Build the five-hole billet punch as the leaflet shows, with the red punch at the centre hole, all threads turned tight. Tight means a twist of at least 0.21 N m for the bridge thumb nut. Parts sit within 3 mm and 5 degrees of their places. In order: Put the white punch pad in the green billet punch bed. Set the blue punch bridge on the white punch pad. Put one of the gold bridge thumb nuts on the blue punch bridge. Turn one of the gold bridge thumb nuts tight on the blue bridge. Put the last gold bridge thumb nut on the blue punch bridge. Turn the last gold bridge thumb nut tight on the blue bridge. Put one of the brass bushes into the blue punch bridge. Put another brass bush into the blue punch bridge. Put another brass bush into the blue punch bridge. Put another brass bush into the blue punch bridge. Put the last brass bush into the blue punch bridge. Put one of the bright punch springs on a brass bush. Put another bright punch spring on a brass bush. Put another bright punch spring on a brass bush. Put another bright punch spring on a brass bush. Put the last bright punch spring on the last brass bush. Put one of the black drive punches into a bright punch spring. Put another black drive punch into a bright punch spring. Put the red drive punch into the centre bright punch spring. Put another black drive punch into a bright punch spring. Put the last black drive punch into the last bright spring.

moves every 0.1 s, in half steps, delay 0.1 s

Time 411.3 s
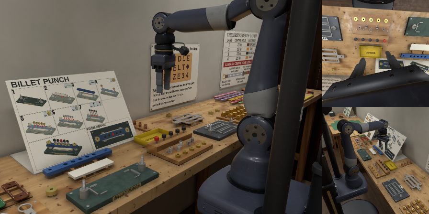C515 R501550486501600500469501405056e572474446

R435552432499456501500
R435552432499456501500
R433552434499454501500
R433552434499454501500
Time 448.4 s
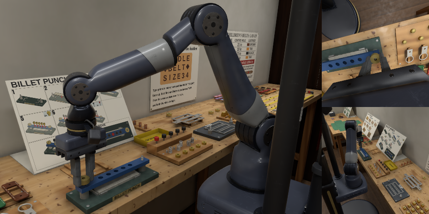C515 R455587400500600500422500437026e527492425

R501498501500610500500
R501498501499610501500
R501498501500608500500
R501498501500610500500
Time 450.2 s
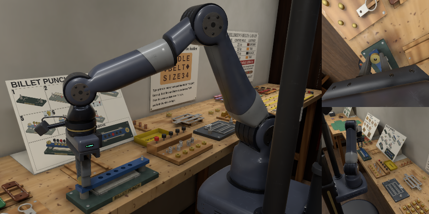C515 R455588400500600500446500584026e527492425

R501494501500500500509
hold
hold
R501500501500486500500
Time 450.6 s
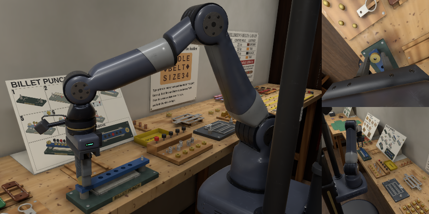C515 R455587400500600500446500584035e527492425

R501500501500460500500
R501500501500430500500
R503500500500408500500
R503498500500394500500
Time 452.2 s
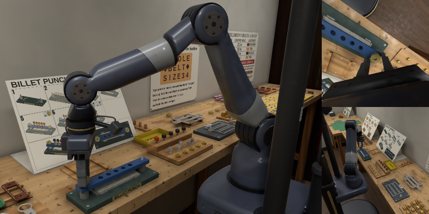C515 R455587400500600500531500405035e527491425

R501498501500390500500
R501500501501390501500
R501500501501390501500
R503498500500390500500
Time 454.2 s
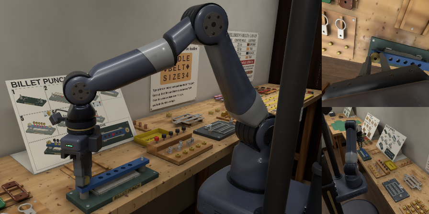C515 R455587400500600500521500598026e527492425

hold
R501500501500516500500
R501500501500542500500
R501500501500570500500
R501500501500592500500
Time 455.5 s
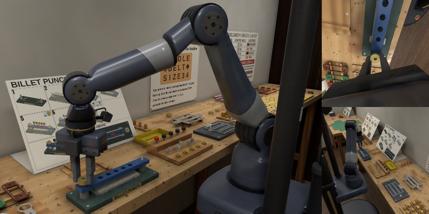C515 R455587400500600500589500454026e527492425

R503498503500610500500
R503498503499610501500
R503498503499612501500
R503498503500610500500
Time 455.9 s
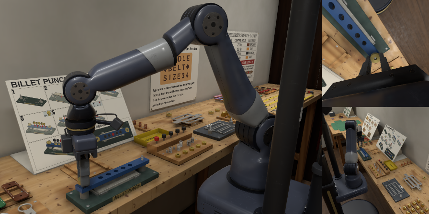C515 R455587400500600500525500403026e527491425

R503498503499610499500
R503498503499610499500
R503498503499610499500
R501498501500610500500
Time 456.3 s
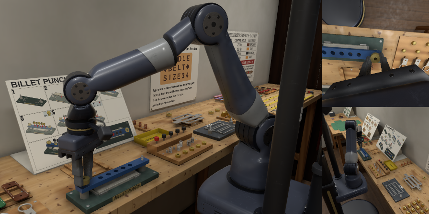C515 R455587400500600500446500416026e527491425

R501498501500612500500
R501498501500612500500
R501498501500612500500
R501498501500610500500
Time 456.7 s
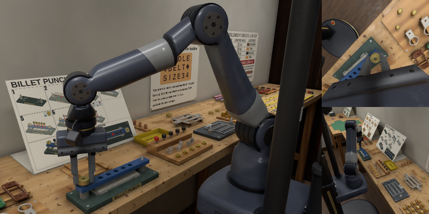C515 R455587400500600500401500485026e527492425

R501498501500608500500
R501498501499610501500
R501498501499600501500
R501498501500582500500
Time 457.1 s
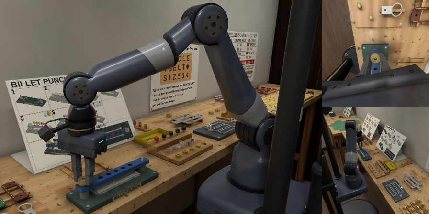C515 R455587400500600500422500562026e527492425

R501498501500554500500
R501498501500526500500
hold
hold
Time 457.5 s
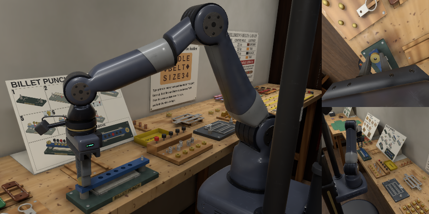C515 R455587400500600501447500585026e527492425

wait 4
R501500501
hold
hold
R501500501500500500510
R501500501500500500509
hold
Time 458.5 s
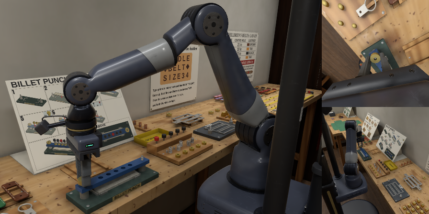C515 R455587400500600501447500584035e527492425

R501498501
R501498501500484500500
R501498501500458500500
R501498501500432500500
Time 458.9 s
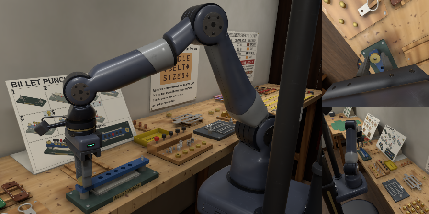C515 R455587400500600501435500576035e527492425

R501498501500408500500
R501498501499394501500
R501498501499390501500
R503498500500392500500
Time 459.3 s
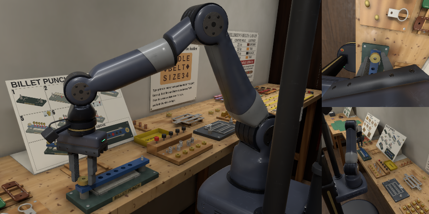C515 R455587400499600500401499510035e527491425

R503500500500390500500
R501500501500390500500
R501498501500390500500
R501498501500390500500
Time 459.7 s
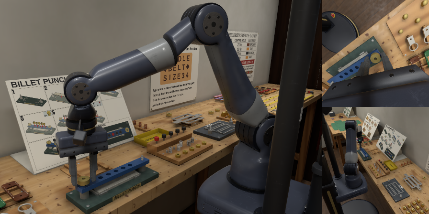C515 R455587400500600500426500433035e527491425

R501500501501390501500
R501500501501390501500
R503498500500390500500
R501498501500390500500
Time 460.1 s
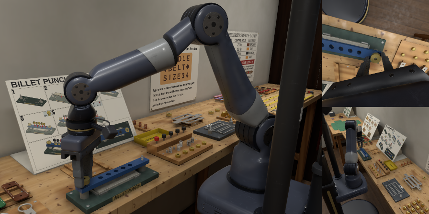C515 R455587400500600500499500400035e527491425

R501498501500390500500
R501498501500390500500
R501498501500390500500
R501500501501390501500
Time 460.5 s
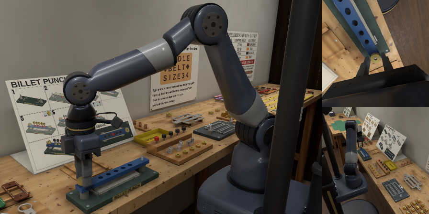C515 R455587400500600500573499432035e527492425

R501500501501388501500
R503498500500390500500
R503498500500390500500
R501498501500390500500
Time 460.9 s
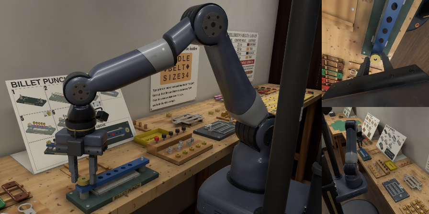C515 R455587400500600500600500509035e527492425

R501498501500388500500
R501500501500390500500
R501500501499390501500
R501498501499400501500
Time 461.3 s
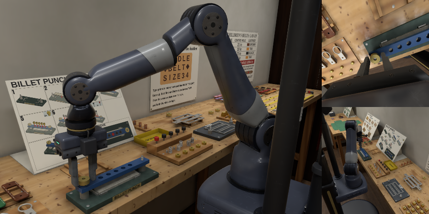C515 R455587400500600500560500580035e527492425

R501498501501418501500
R501498501501444501500
R501498501500476500500
R501498501
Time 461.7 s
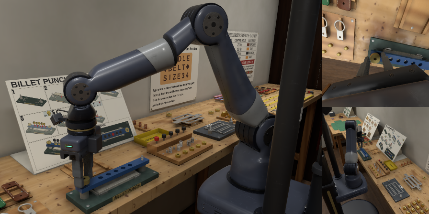C515 R455587400500600500522500598035e527492425

hold
R503500500500500500465
hold
R501498501
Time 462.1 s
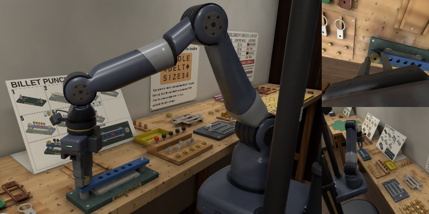C515 R455587400500600500521500598026e527492425

hold
hold
hold
R501498501500514500500
R501498501500536500500
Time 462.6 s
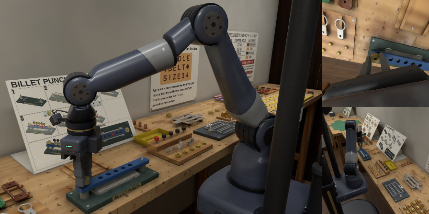C515 R455587400500600500525500597026e527492425

R501498501500562500500
R500498503500590500500
R500498503500606500500
R500498503500610500500
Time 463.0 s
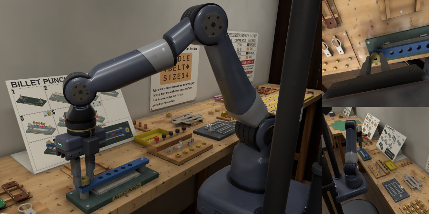C515 R455587400500600500577500564026e527492425

R500498503500610500500
R503498503500612500500
R503498503500610500500
R503498503500610500500
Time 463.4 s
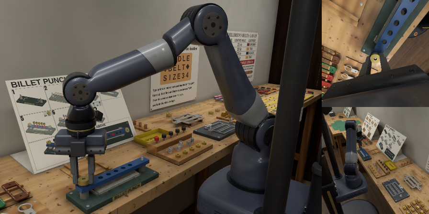C515 R455587400500600500599500487026e527492425

R503498503500610500500
R503498503500610500500
R503498503499610501500
R503498503499612501500
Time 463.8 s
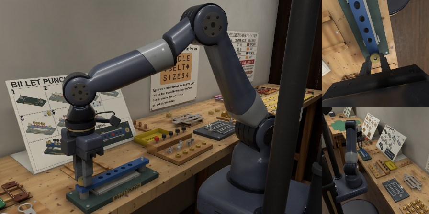C515 R455587400500600500557500418026e527492425

R503496503500612500500
R503496503499610499500
R503496503499610499500
R503496503499612499500
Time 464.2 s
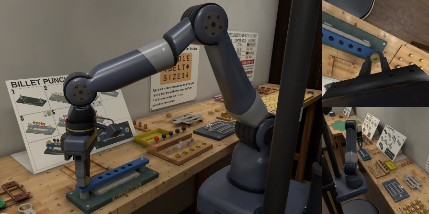C515 R455588400500600500477500403026e527492425

R503496503499610499500
R501496501500608500500
R501496501500612500500
R501496501500610500500
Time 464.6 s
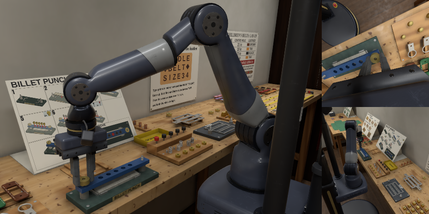C515 R455588400500600500412500452026e527492425

R501496501500610500500
R501496501499610501500
R501496501499610501500
R501496501500612500500
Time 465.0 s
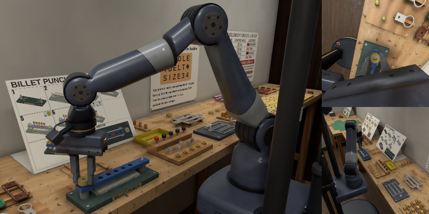C515 R455588400500600500405500532026e527492425

R501496501500600500500
R501496501499576501500
R501496501499550501500
R501496501500524500500
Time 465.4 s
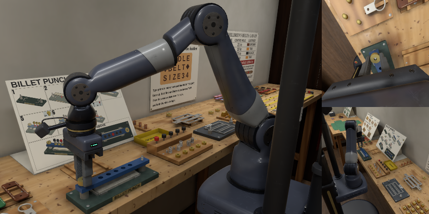C515 R455588400500600500438500579026e527492425

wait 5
R501494501
hold
hold
R501494501500502500510
R501494501500502500509
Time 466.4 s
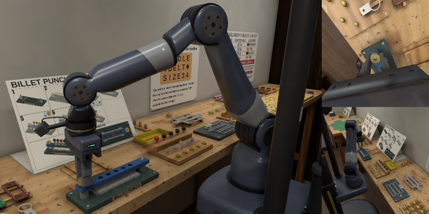C515 R455588400500600500440500580026e527492425

hold
hold
R501500501500492500500
R501500501500478500500
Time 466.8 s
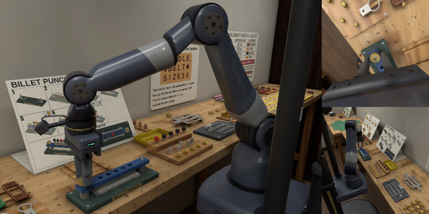C515 R455587400500600500440500580035e527492425

R501500501500450500500
R501500501500418500500
R501498501500398500500
R503498500500390500500
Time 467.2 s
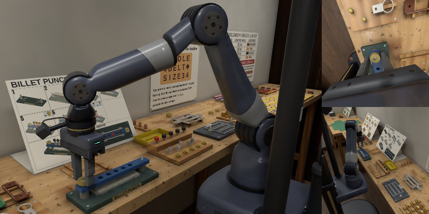C515 R455587400500600500411500545035e527492425

R503498500499388501500
R501498501499390501500
R501498501500390500500
R501500501500388500500
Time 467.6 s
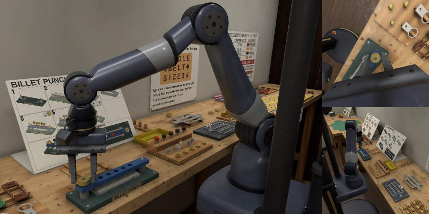C515 R455587400500600500407500464035e527491425

R501500501500388500500
R501498501501390501500
R501498501501408501500
R503498500500438500500
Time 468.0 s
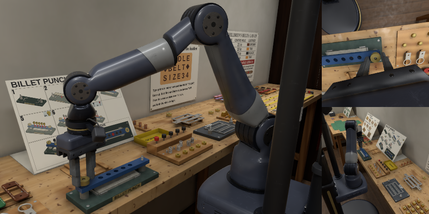C515 R455587400500600500463500407035e527491425

R501498501500464500500
R501498501
R501500501500498500500
hold
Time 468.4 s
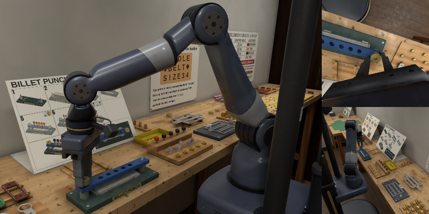C515 R455587400500600500485500401035e527491425

R501498501500500500465
hold
hold
hold
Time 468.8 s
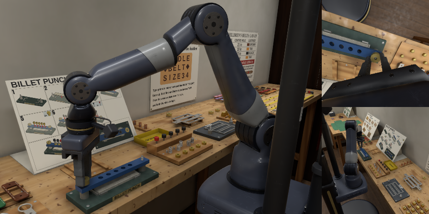C515 R455587400500600500485500401026e527491425

hold
hold
R501500501500516500500
R501500501500544500500
R501498501500566500500
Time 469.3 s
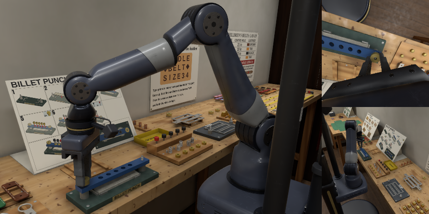C515 R455587400500600500477500403026e527491425

R501498501500572500500
R501498501500558500500
R501500501500530500500
hold
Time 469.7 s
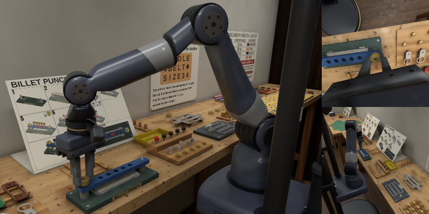C515 R455587400500600500439500421028e527492425

hold
R501500501500502500510
hold
hold
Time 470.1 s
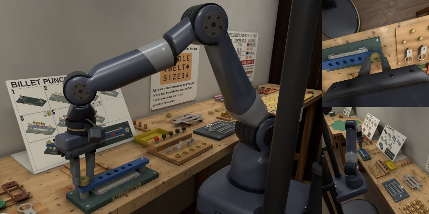C515 R455587400500600500437500422037e527492425

hold
R503496500
R503484500
R503470506
R510462531499496501500
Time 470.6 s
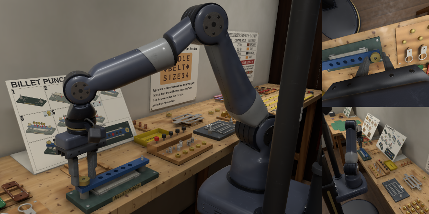C515 R455585400500600500437500422038e528491426

R518462557500494503504
R525474582503492503500
R528490596504490504500
R533500603504490504500
